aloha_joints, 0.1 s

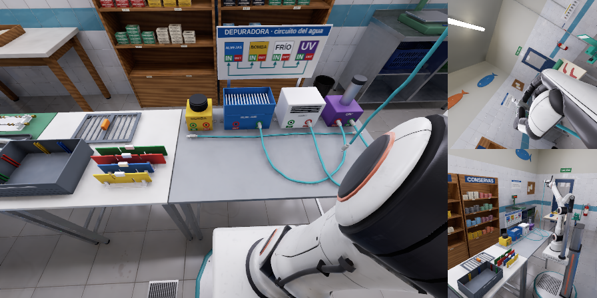R joints 43 -8 60 -31 37 103, 475 -394 917, 95 -28 17, -28 -96 0, 3, tips 25 49 154, 26 82 156, 9 64 89, -15 61 79, -31 60 72. Torso joints 478. Base. Head -2 52. Camera 16 153 688, 62 -2 -79, -3 -100 0
[0.742, -0.140, 1.049, -0.538, 0.643, 1.801, 0.02, 0.025, 0.049, 0.154, 0.026, 0.082, 0.156, 0.009, 0.064, 0.089, -0.015, 0.061, 0.079, -0.031, 0.060, 0.072, 0.478, 0.000, 0.000, 0.000, -0.035, 0.907]

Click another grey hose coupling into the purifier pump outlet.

[0.763, -0.081, 1.002, -0.646, 0.642, 1.900, 0.00, 0.027, 0.063, 0.149, 0.028, 0.068, 0.149, 0.009, 0.064, 0.089, -0.015, 0.061, 0.079, -0.030, 0.059, 0.072, 0.478, 0.000, 0.000, 0.000, -0.033, 0.908]
